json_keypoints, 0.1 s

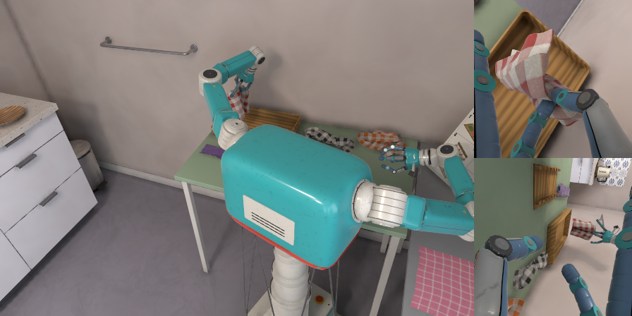R 446 -129 166, -27 91 -32, 55 42 72, 32, tips 0 -23 123, 90 0 114, 0 23 123, -96 0 108. L 482 630 247, -8 49 -87, -17 85 50, 0, tips 0 7 123, 84 0 118, 0 -6 121, -75 0 122. Base. Camera -696 -468 1095, 55 55 -62, 65 -75 -9
{"right": {"points": [479.1, -238.2, 204.6, 432.1, -140.2, 147.4, 460.9, -118.3, 185.4], "thumb": [0.0, -23.1, 122.8], "index": [89.9, 0.0, 113.9], "middle": [0.0, 22.8, 123.0], "ring": [-96.2, 0.0, 108.3]}, "left": {"points": [492.1, 570.9, 350.7, 480.6, 638.2, 251.5, 484.1, 621.2, 241.6], "thumb": [0.0, 6.7, 122.8], "index": [84.2, 0.0, 118.1], "middle": [0.0, -5.7, 121.0], "ring": [-75.2, 0.0, 121.7]}, "base": [0.0, 0.0, 0.000]}

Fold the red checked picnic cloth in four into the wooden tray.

{"right": {"points": [479.2, -238.4, 204.5, 432.1, -140.6, 147.1, 460.9, -118.5, 185.1], "thumb": [0.0, -23.6, 122.9], "index": [93.8, 0.0, 110.4], "middle": [0.0, 22.5, 122.9], "ring": [-96.2, 0.0, 108.2]}, "left": {"points": [494.3, 602.3, 348.1, 477.9, 671.1, 250.7, 482.6, 654.6, 240.3], "thumb": [0.0, -24.0, 94.4], "index": [85.1, 0.0, 117.7], "middle": [0.0, 32.0, 80.2], "ring": [-75.3, 0.0, 121.6]}}
